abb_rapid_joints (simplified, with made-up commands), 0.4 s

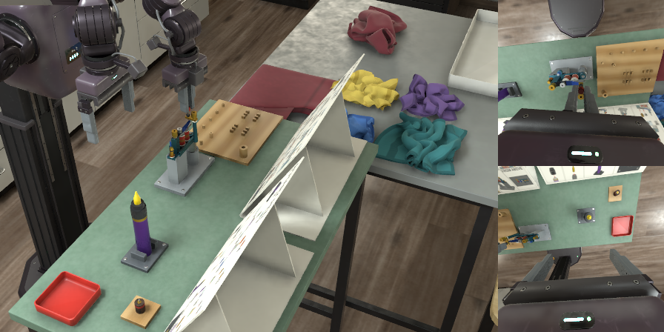R joints 163 36 -145 101 -84 51 129, 441 -290 328, 0 0 -100, 0 -100 0, 110. L joints 145 2 -131 103 -40 47 1, 437 -5 193, -1 1 -100, 17 98 1, 11. Torso joints 753. Base. Camera 1134 -1083 1047, -34 69 -63, 90 44 0
T_ROB_R: MoveAbsJ [163.4,36.0,-145.5,100.8,-84.2,50.9,128.7], v10, fine, tool0;
T_ROB_R: g_MoveTo 110.0;
T_ROB_L: MoveAbsJ [145.4,1.7,-131.2,103.2,-40.3,46.5,1.5], v10, fine, tool0;
T_ROB_L: g_MoveTo 10.9;
Set_torso [753.1];
Set_base [0.0,0.0,0.0];

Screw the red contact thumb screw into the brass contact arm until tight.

T_ROB_R: MoveAbsJ [163.4,36.1,-145.5,100.8,-84.2,50.9,128.7], v10, fine, tool0;
T_ROB_L: MoveAbsJ [145.5,1.5,-130.8,103.3,-40.9,46.1,-46.5], v10, fine, tool0;
T_ROB_L: g_MoveTo 8.1;
Set_base [0.0,0.1,0.0];
